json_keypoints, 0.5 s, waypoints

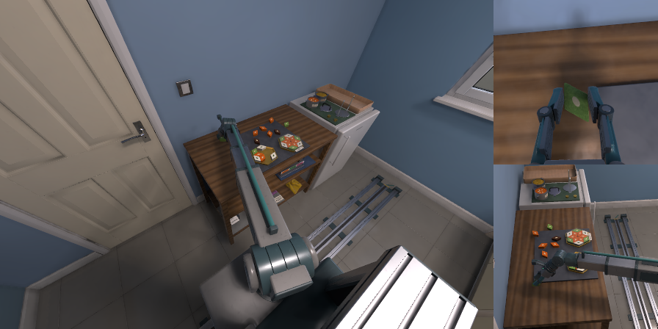R 862 -234 905, 62 -3 -79, -5 -100 0, 35. Base. Camera 20 126 1629, 55 -37 -75, -56 -83 0
{"arm": {"points": [788.6, -230.9, 999.6, 863.9, -207.0, 905.1, 861.1, -261.9, 905.0]}, "base": [0.0, 0.0, 0.000]}

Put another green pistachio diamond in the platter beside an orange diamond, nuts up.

{"arm": {"points": [611.0, -341.6, 1025.0, 671.4, -291.0, 930.6, 689.7, -341.9, 930.5]}, "base": [0.1, -0.1, 0.000]}
